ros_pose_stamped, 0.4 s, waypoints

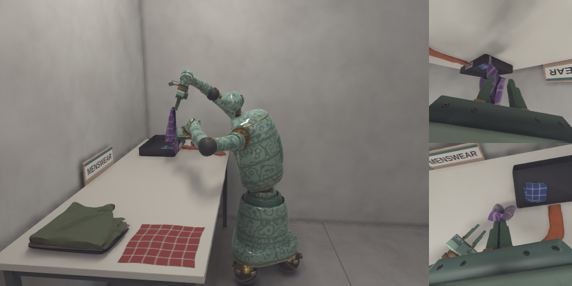R 573 40 1139, 35 4 -94, 14 -99 1, 2. L 530 151 957, 58 -56 -59, 76 64 14, 31. Base. Camera 18 2002 1436, 15 -96 -25, -99 -15 0
right_pose: {position: {x: 0.5728, y: 0.0402, z: 1.1392}, orientation: {x: -0.982, y: -0.069, z: -0.178, w: 0.006}}
right_gripper: {position: 0.0019}
left_pose: {position: {x: 0.5301, y: 0.1506, z: 0.9566}, orientation: {x: 0.403, y: 0.794, z: -0.133, w: 0.435}}
left_gripper: {position: 0.0309}
base: {forward: 0.0000, left: 0.0000, turn_left: 0.000}

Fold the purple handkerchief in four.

right_pose: {position: {x: 0.5734, y: 0.0401, z: 1.1398}, orientation: {x: -0.984, y: 0.005, z: -0.177, w: 0.019}}
right_gripper: {position: 0.0007}
left_pose: {position: {x: 0.5341, y: 0.1378, z: 0.9637}, orientation: {x: 0.320, y: 0.792, z: -0.158, w: 0.496}}
left_gripper: {position: 0.0291}
